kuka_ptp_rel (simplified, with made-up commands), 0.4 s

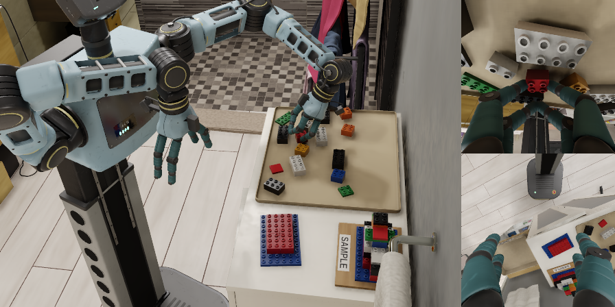R joints 157 28 -124 117 -36 76 153, 338 -84 285, 0 0 -100, 0 100 0, 112, tips 19 -66 131, 19 66 131, -19 66 131, -19 -66 131. L joints 93 77 -112 93 -66 90 -39, 358 381 35, -39 -32 -86, 64 -76 -1, 24, tips 18 19 130, 19 -21 131, -19 -6 128, -19 3 128. Torso joints 797. Base. Camera 984 -759 1062, -47 61 -64, 83 55 -8

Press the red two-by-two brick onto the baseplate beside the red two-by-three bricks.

R: PTP_REL {A1 0.06, A2 0.06, A3 0.01, A4 0.09, A5 0.00, A6 -0.01, A7 0.03}
L: PTP_REL {A1 1.62, A2 1.09, A3 1.16, A4 1.09, A5 0.29, A6 2.39, A7 1.51}
L: GRIP(9.4)
L: SET_thumb({thumb_x -0.1, thumb_y -0.1, thumb_z 1.3})
L: SET_index({index_x 0.0, index_y 1.4, index_z -1.1})
L: SET_ring({ring_x 0.0, ring_y 0.0, ring_z 0.5})
